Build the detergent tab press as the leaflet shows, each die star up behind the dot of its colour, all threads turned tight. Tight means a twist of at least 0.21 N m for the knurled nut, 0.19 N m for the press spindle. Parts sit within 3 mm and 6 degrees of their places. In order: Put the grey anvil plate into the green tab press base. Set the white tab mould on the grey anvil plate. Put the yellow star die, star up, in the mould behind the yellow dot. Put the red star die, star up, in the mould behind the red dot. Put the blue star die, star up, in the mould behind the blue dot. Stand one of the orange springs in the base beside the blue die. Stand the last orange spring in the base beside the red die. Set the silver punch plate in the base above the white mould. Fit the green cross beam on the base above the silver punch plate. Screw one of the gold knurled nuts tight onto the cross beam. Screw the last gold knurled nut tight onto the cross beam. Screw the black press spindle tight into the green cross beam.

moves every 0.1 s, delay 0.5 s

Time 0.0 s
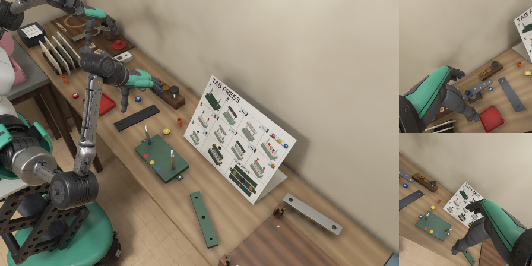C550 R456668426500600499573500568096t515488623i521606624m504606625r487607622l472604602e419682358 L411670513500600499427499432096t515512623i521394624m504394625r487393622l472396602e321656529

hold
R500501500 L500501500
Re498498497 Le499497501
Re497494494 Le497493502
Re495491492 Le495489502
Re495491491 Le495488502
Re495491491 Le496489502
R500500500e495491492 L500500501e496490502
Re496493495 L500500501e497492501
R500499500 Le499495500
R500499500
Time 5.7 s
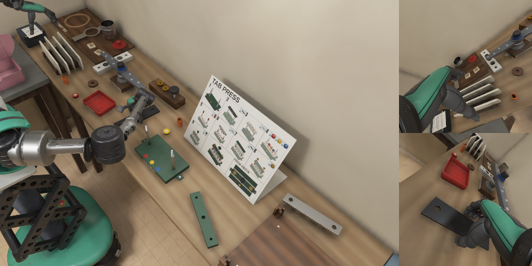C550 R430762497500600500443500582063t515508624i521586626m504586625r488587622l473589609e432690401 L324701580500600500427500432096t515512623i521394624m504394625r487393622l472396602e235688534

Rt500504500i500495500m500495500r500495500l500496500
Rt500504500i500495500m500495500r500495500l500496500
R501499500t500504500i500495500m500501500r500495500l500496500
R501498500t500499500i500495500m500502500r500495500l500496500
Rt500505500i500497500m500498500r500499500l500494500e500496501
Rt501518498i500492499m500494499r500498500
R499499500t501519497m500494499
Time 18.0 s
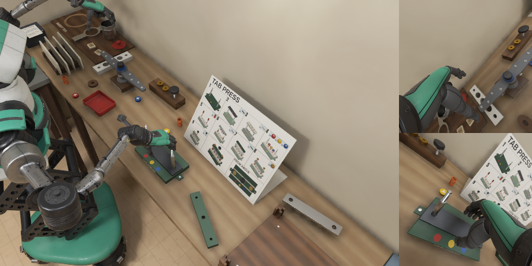C550 R462748441501600502579498562063t515508624i521585625m504586625r488586622l472588609e412684346 L389700583500600500407500463095t515509624i523401625m506397625r490460567l479461561e290687569

R509466459499507501500 L500521509500519500500t500490500i500504500m500505499r500499498l500500498
R510469456499507501500 L500524509500519500500t500498500i500501500m500501500r500499500l501500500
R510470455499507501500 L500525509500519500500t500501500
R509470455499507500500 L500526510500519500500r500500501l500500501
R509471455499507500500 L500527510500519500500
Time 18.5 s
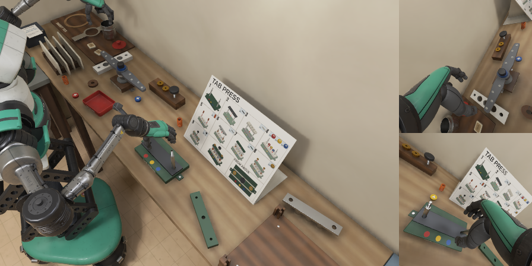C550 R464726430501600501582498557063t515508624i521585625m504586625r488586622l472588609e404684340 L389699587500600500400500493072t515497624i524410626m506410625r490460566l478461560e291687569

R510472457499506501500 L500528510500519500500
R508477464500505501500 L500528510500519500500
R506483474500504500500e497504499 L500528509500518500500
R503491486499503500500e499503500 L500529509500519500500
Re501501501 L500530509500519500500
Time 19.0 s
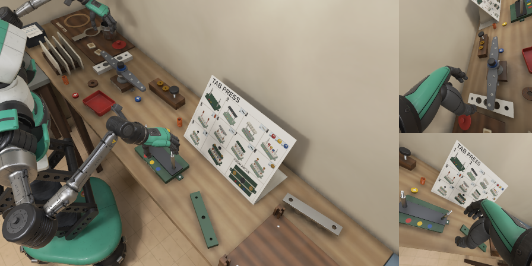C550 R469709407501600501589499546063t515508624i521585625m504586625r488586622l472588609e394688334 L389713592500600500404500528070t515495624i524411626m506411625r490459566l479461560e293687570

L500531508500519500500e517498504
L499533507501518500500e518498504
Re500501500 L500531504501515499500
L500528501500511500500
L500516500
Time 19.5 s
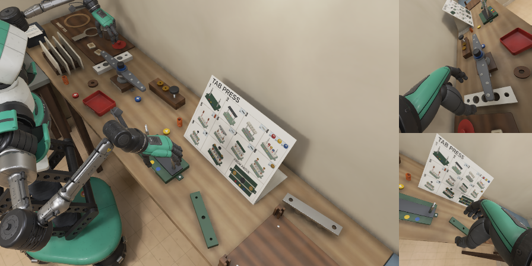C550 R471701395500600500592500540063t515508624i521585625m504586625r488586622l472588609e393690333 L389729597500600500420500559070t515495624i524411626m506411625r490460566l478461560e300688572

L500503500500502500500
hold
hold
L500500500
hold
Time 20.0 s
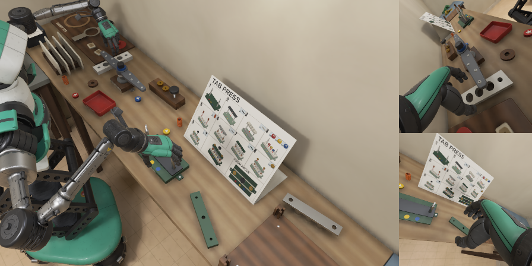C550 R471702395500600500592500540063t515508624i521585625m504586625r488586622l472588609e393690333 L389744599500600500436500577070t515495624i524411626m506411625r490460566l478461560e308689574

L501500500
L501500500
hold
hold
L502511498500499500500
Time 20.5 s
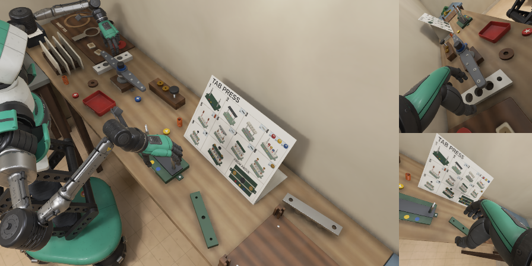C550 R471702395500600500592500540063t515508624i521585625m504586625r488586622l472588609e393690333 L388744599500600500436500577070t515495624i524411626m506411625r490460566l478461560e308689574

L504523496
L504527496
L502524498
L500514500
hold
L500500500
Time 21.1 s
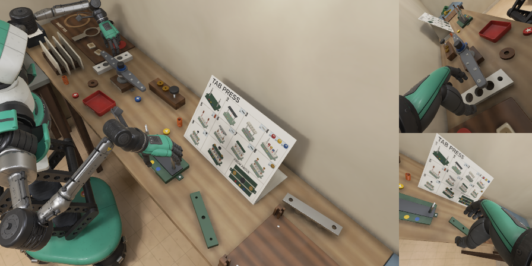C550 R471702395500600500592500540063t515508624i521585625m504586625r488586622l472588609e393690333 L389747598500600500436500576070t515496624i524411626m506411625r490460566l478461560e309690574

hold
L500501500
L500507500501499500500
L500513500
L499516500
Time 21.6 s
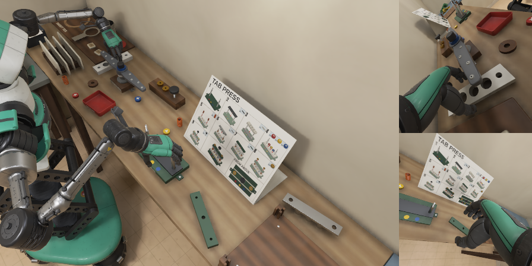C550 R471702395500600500592500540063t515508624i521585625m504586625r488586622l472588609e393690333 L390755597500600500435500576070t515496624i524411626m506411625r490460566l478461560e310692574

L500514500
L500508499
L500503499
hold
Lt500497500i500502500m500503500
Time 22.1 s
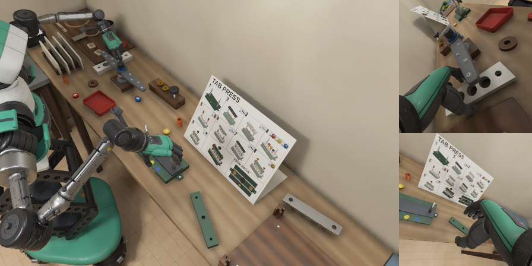C550 R471702395500600500592500540063t515508624i521585625m504586625r488586622l472588609e393690333 L390760598500600501435499576070t515496624i524411626m506411625r490460566l478461560e310693574

Lt500495500i500504500m500505500
Li500504500m500505500
Lt500496500i500504500m500505500
Lt500496500i500504500m500505500
Lt500496500i500505500m500505500
Lt500496500i500505500m500505500
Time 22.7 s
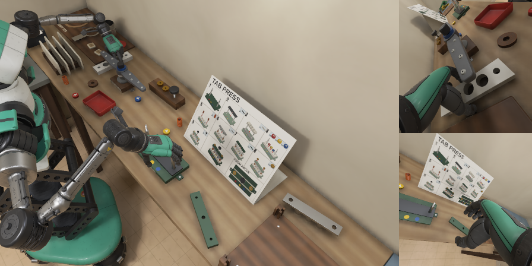C550 R471702395500600500592500540063t515508624i521585625m504586625r488586622l472588609e393690333 L390762597500600501435499576065t515493624i524413626m506413625r490460566l478461560e310693574

Lt500496500i500505500m500505500
Lt500501500i500505500m501500500
Lt500496500i500502500m500502500
Lt500483498i499507499m500507498r500500498l501500498
Lt502471495i499512498m499513497r500500497
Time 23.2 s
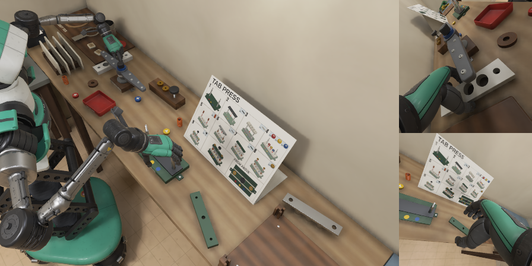C550 R471702395500600500592500540063t515508624i521585625m504586625r488586622l472588609e393690333 L390762597500600501435499576053t515488625i524420626m506420625r490460566l478461560e310693574

Lt502469493i499514497m500514496l501500497
Lt502468492i499516497m500516495r500500497
Lr500500497l501500497
Lr500500497
Lr500500497l500500498
Li498516497r500500497l500500498
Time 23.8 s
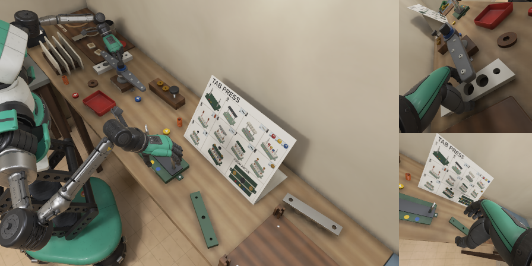C550 R471702395500600500592500540063t515508624i521585625m504586625r488586622l472588609e393690333 L390763597500600501435499576048t515485624i524422625m506422625r490460563l479461557e310693574

hold
L500499500r499499498l500499498
hold
L500498499
Lt503469493r500499499l500499499
hold
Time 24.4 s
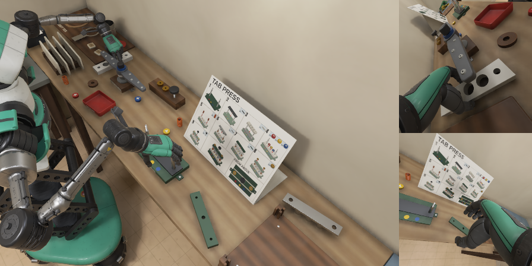C550 R471702395500600500592500540063t515508624i521585625m504586625r488586622l472588609e393690333 L390762597500600501435499576048t515485624i524422625m507422625r490460558l479461553e310693574

hold
L499488500t503469492m499516496r500499499l500499499
L498478501
L493478507
L487483514
L482490520
L482492521
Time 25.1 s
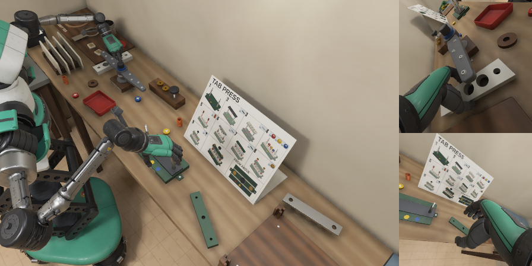C550 R471702395500600500592500540063t515508624i521585625m504586625r488586622l472588609e393690333 L390762597500600501435499576048t515485625i524422625m507422625r490458557l478459551e310693574

L487479515
L494462506
L500450498500499500500
L504448491500497500500
L513456479500493500500
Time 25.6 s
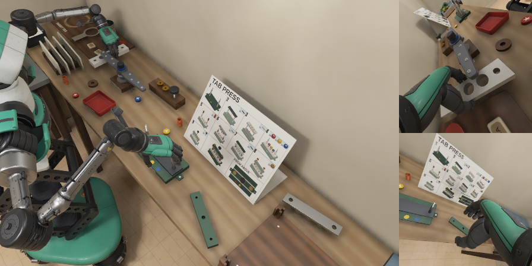C550 R471702395500600500592500540063t515508624i521585625m504586625r488586622l472588609e393690333 L384753604500600501435500576048t516485624i524422625m506422625r490458556l478458551e307692574

L521467467500488501500
L526478460500485501500
L528486456500484500500
L529492454500484499500
L530496453499483499500
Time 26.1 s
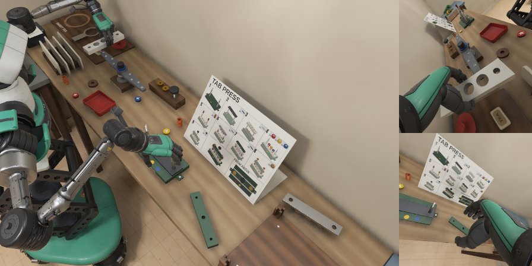C550 R471702395500600500592500540063t515508624i521585625m504586625r488586622l472588609e393690333 L383732604501600501432500574048t516485624i524422625m506422625r490458556l478458551e304688573

L530498454499483499500t501469492r500499500e503497502
L530499454500483499500e508496503
L530499454500483500500e514495504
L529500454499483500500e520495504
L530499454499483499500e525491504
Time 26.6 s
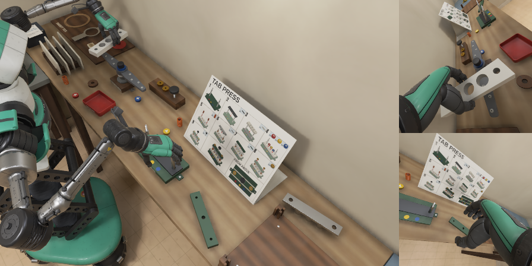C550 R471702395500600500592500540063t515508624i521585625m504586625r488586622l472588609e393690333 L398723581500600501415499552048t516485624i524422625m506422625r490458556l478458551e301688572

L530499454500482499500
L530499454500482499500
L529499454499483500500
L529499454499483500500
L530499454500483499500
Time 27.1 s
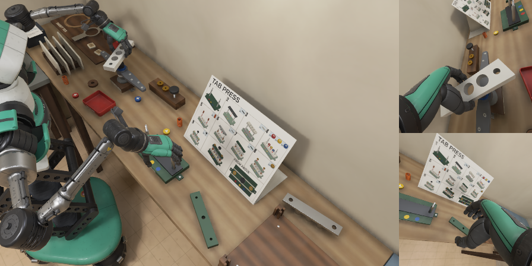C550 R471702395500600500592500540063t515508624i521585625m504586625r488586622l472588609e393690333 L414723556500600501403500523048t515485624i524422625m506422625r490457556l478458551e310685574

L530499454500483499500e555484484
L530498454499482499500
L530498455500482499500
L530499454500483499500
L529499454500483499500e552490460
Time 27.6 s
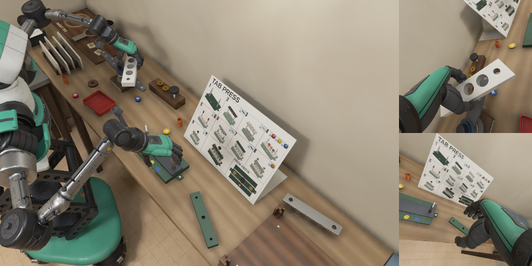C550 R471702395500600500592500540063t515508624i521585625m504586625r488586622l472588609e393690333 L430723531500600501400500492048t515485624i524422625m506422625r490457556l478458551e335679571

L529499454499483500500e548491455
L529498454500484500500e544494450
L528499455500484499500e539497447
L524498463500487499500
L516500473500491499500
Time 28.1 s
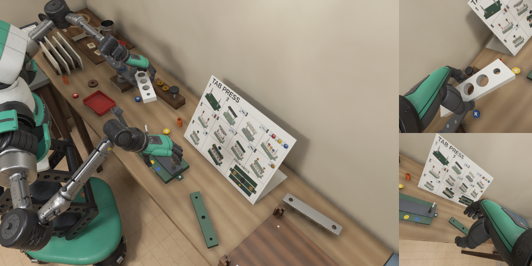C550 R471702395500600500592500540063t515508624i521585625m504586625r488586622l472588609e393690333 L446723507500600501408500461048t515485624i524422625m506422625r490457556l478458551e364672555

L508499486500495499500
L502499496
hold
hold
hold
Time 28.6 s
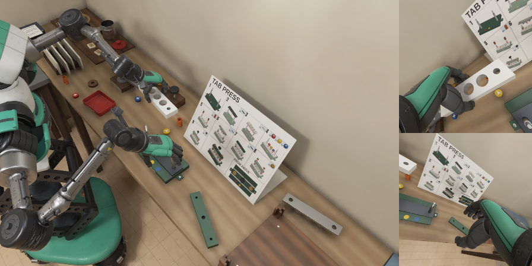C550 R472702395500600500592500540063t515508624i521585625m504586625r488586622l472588609e393690333 L460723484500600501423500437048t515485624i524422625m506422625r490457556l478458551e383671529

B498495500
B495488500
B491479500
B487472499
B484466499
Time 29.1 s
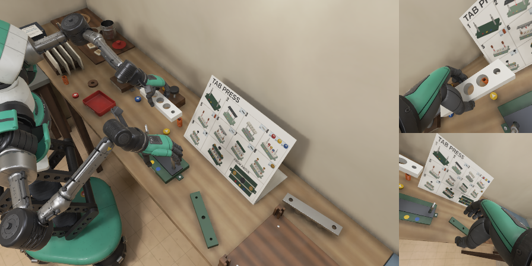C550 R471702395500600500592500540063t515508624i521585625m504586625r488586622l472588609e393690333 L461722482500600501425501434048t515485624i524422625m506422625r490457556l478458551e383671528

B483462499
B483461500
B483462500
B484465500
B486469499
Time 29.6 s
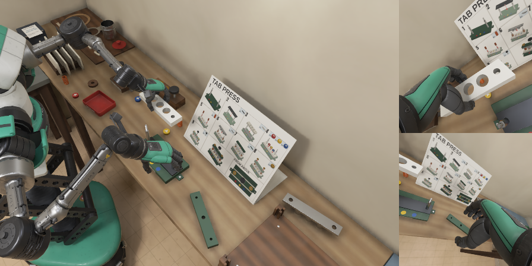C550 R471702384500600500592500540063t515508624i521585625m504586625r488586622l472588609e392690320 L461723471500600501424501435048t515485624i524422625m506422625r490457556l478458551e383671515

B489475499
B493483500
B497492500
hold
hold
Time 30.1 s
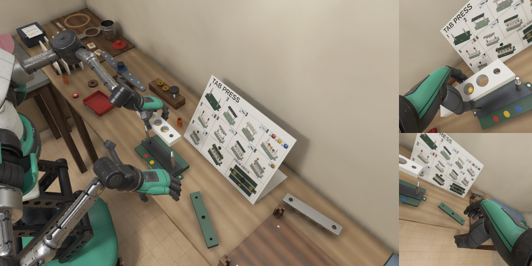C550 R471702361500600500592500540063t515508624i521585625m504586625r488586622l472588609e392690298 L461723449500600501424501435048t515485624i524422625m506422625r490457556l478458551e383671493

hold
hold
hold
hold
hold
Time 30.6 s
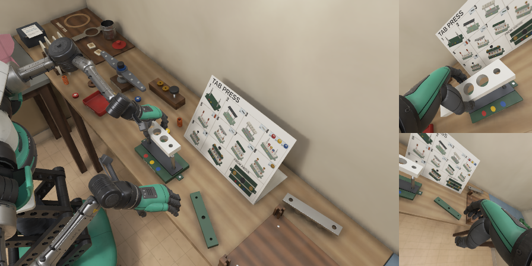C550 R471702355500600500592500540063t515508624i521585625m504586625r488586622l472588609e392690293 L461723442500600501424501435048t515485624i524422625m506422625r490457556l478458551e383671488

hold
L500506503498499500500
L500513505497498500500
L500518505
L500518502
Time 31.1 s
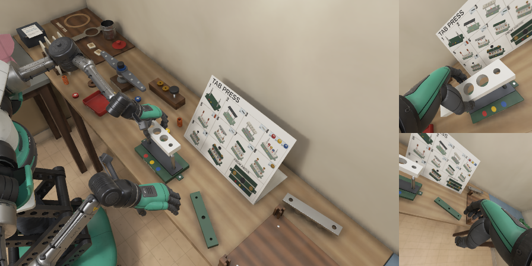C550 R471702355500600500592500540063t515508624i521585625m504586625r488586622l472588609e392690293 L461722442500600501424501435048t515485624i524422625m506422625r490457556l478458551e383671488

L499518500
L499515500
L500508500
hold
hold
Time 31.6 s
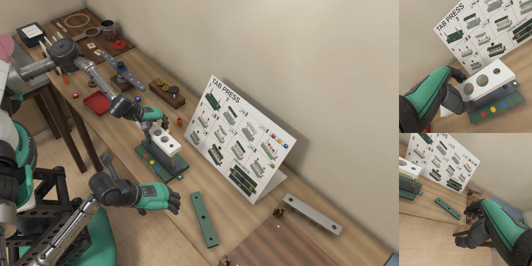C550 R471702355500600500592500540063t515508624i521585625m504586625r488586622l472588609e392690293 L462729444500600498425499433048t515485624i524422625m506422625r490457556l478458551e384675490

L499499500
hold
L499500499
L499501497
L499503497
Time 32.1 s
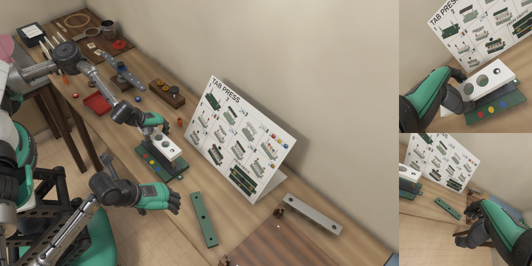C550 R471702355500600500592500540063t515508624i521585625m504586625r488586622l472588609e392690293 L462734444500600498425499433048t515485624i524422625m506422625r490457556l478458551e384677490

L499504499
L499505500
L500505501
L500504501
hold
hold
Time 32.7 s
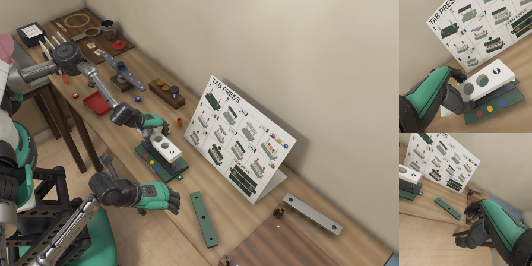C550 R471702355500600500592500540063t515508624i521585625m504586625r488586622l472588609e392690293 L461736443500600498425499434048t515485624i524422625m506422625r490457556l478458551e384678490

hold
L499493500e499494500
L499487500e498490500
L500488500e498494501
hold
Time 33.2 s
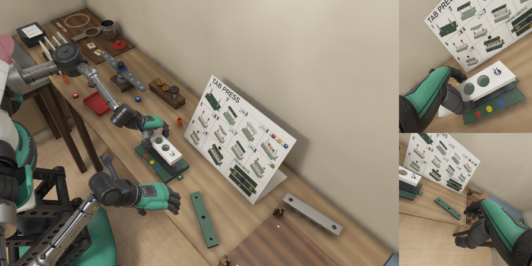C550 R471702355500600500592500540063t515508624i521585625m504586625r488586622l472588609e392690293 L461737443500600499425499433048t515485624i524422625m506422625r490457556l478458551e384679490

hold
L500499500
hold
L500500500500501500500
L500501500
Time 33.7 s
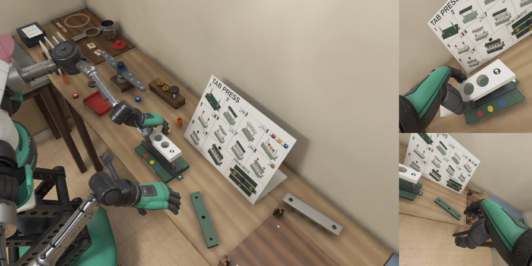C550 R471702355500600500592500540063t515508624i521585625m504586625r488586622l472588609e392690293 L461734443500600498425499433048t515485624i524422625m506422625r490457556l478458551e384677490

L500502501
L501501501
L500501501
L498500500
L498500499
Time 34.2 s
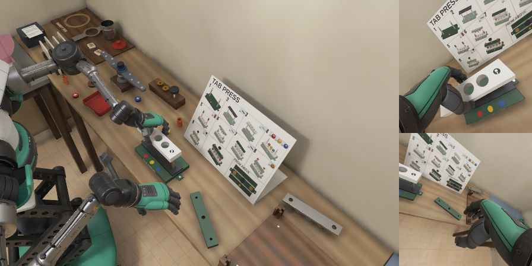C550 R471702355500600500592500540063t515508624i521585625m504586625r488586622l472588609e392690293 L461734443500600498425499434048t515485624i524422625m506422625r490457556l478458551e384677490

L500499498
L501500499
L501500500
L500500501
hold
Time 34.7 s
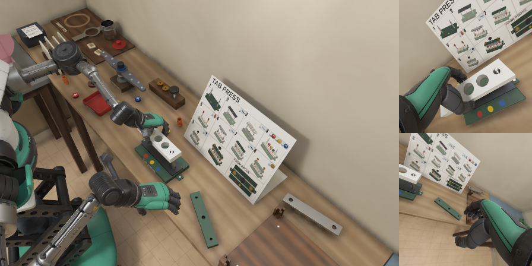C550 R471702355500600500592500540063t515508624i521585625m504586625r488586622l472588609e392690293 L461735443500600498425499434048t515485624i524422625m506422625r490457556l478458551e384677490

L499500501
L498500500
L499500499
hold
L501500499
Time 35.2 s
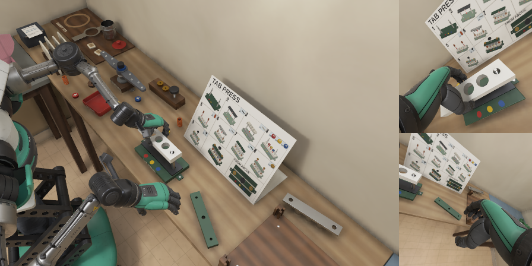C550 R471702355500600500592500540063t515508624i521585625m504586625r488586622l472588609e392690293 L462735443500600498425499434048t515485624i524422625m506422625r490457556l478458551e384678490

L501500500
L500502501
L499503501
L499502500
hold
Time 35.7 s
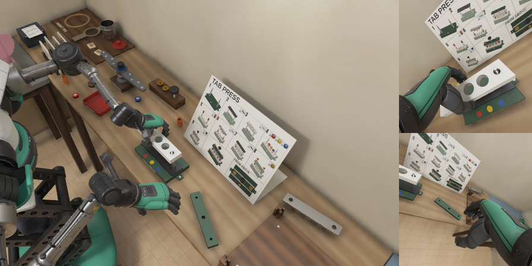C550 R471702355500600500592500540063t515508624i521585625m504586625r488586622l472588609e392690293 L461736443500600498425499434048t515485624i524422625m506422625r490457556l478458551e384678490

hold
L500512500
L500525501
L500533501e503513498
L500533500e503513497
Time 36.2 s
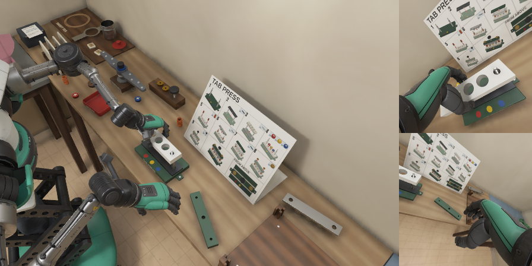C550 R471702355500600500592500540063t515508624i521585625m504586625r488586622l472588609e392690293 L461737443500600498425499434048t515485624i524422625m506422625r490457556l478458551e384679490

L500527500e502513498
L500518500e502509497
L500509500
hold
hold
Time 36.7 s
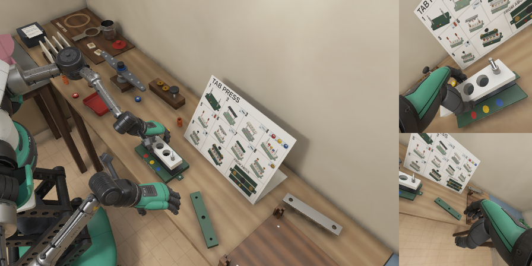C550 R471702355500600500592500540063t515508624i521585625m504586625r488586622l472588609e392690293 L462750443500600498425499434048t515485624i524422625m506422625r490457556l478458551e385684489

hold
Lt502476495i499512498m500512497
Lt501492499i500504499m500504499
Lt500501500i500499500m500499500
Lt500501500
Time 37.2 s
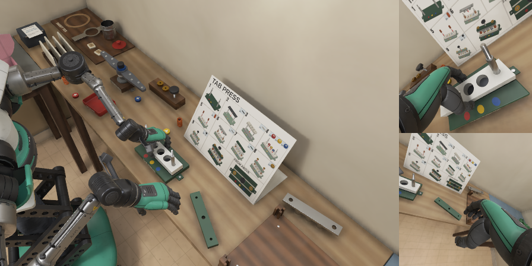C550 R471702355500600500592500540063t515508624i521585625m504586625r488586622l472588609e392690293 L462756443500600498425499434049t515486624i524422625m506422625r490457556l478458551e386687488

Lt500501500i500498500m500498500
L499500500t500501500i500498500m500498500
Lt500505500i500495500m500495500r500501501l500501501
Lt500506500i500493500m500493500r500500503
Lt500504500i500495500m500495500r500501504l501502505
Lt500501500r500503505l501501504
L500498500r500502506l501502504
L500493500l500501504
L500487500r500499503l500500504
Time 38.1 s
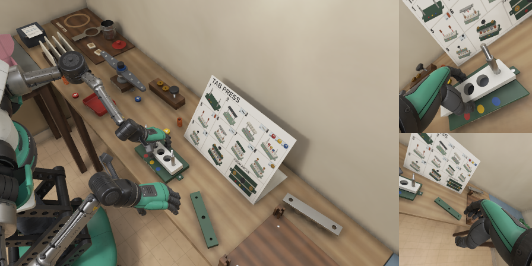C550 R471702355500600500592500540063t515508624i521585625m504586625r488586622l472588609e392690293 L461755443500600498425499434061t515492624i524416625m506416625r490458557l478459551e386687489

L499485500r500500502
L499487500
L500492500
hold
hold
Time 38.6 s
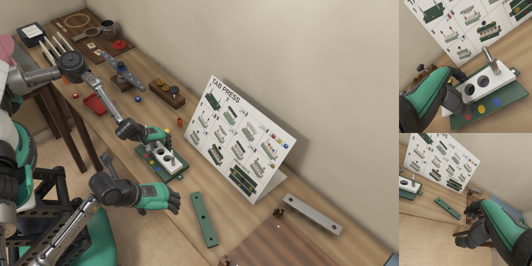C550 R471702355500600500592500540063t515508624i521585625m504586625r488586622l472588609e392690293 L462753443500600498425499434065t515493624i524414625m506414625r490459565l479461558e385686489

hold
L500487501500502500500t500495500i500505500m500505500
L501474502500506500500
L509471510500511500500t500495500i500505500m500505500
L519477519500515500500t500496500i500505500m500505500e493489512
L525487527500517500500t500496500i500505500m500505500
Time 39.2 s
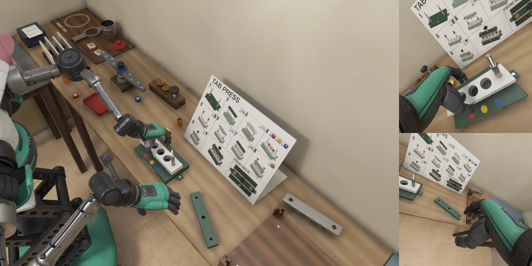C550 R471702355500600500592500540063t515508624i521585625m504586625r488586622l472588609e392690293 L462749443500600498425499434065t515493624i524414625m506414625r490460566l479461560e385684489

L527496530500518500500t500496500i500503500
L520506531501519500500
L511512531501519499500t500493499i500504499m500504499r500500498l500500499
L499518529500518499500t500499500i500501500m500501500r499500500l501500500
L491522529500518500500i500499500m500499500r500500501e481511527
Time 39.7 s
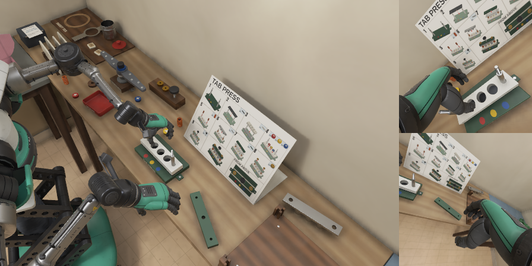C550 R471702355500600500592500540063t515508624i521585625m504586625r488586622l472588609e392690293 L467738449500600499414499449051t515487624i524421625m506421625r490460566l479461560e382679495

L484527528500518500500r500500501l500500501e478511528
L481527526500517499500i500499500
L483525521500514500500
L488517515500510500500
L493509507500505500500
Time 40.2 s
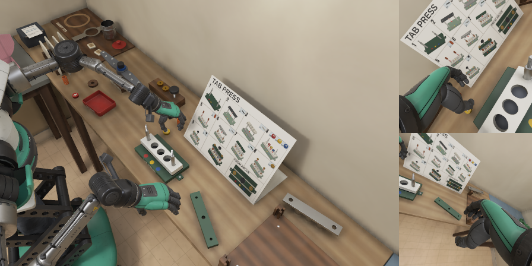C550 R471702355500600500592500540063t515508624i521585625m504586625r488586622l472588609e392690293 L473744465500600500402500481042t515482624i524425625m506425625r490460565l479461559e376685506

hold
L500499500
hold
L500501501
L501508501499501500500
